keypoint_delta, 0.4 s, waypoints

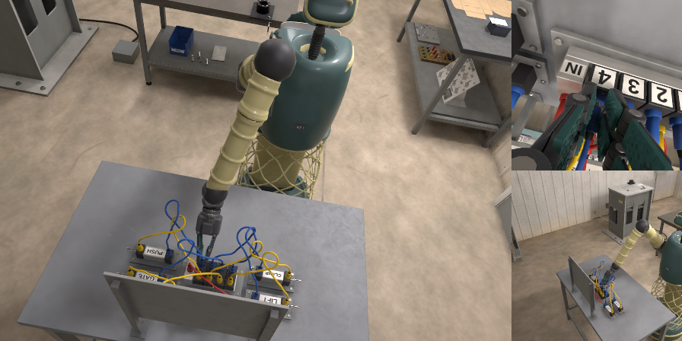R -44 1209 543, -11 72 -68, 99 0 -15, 13. Base. Camera 1299, 9 79 61, 99 -11 0

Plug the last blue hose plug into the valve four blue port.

R500515499505502501494502503 B500500500
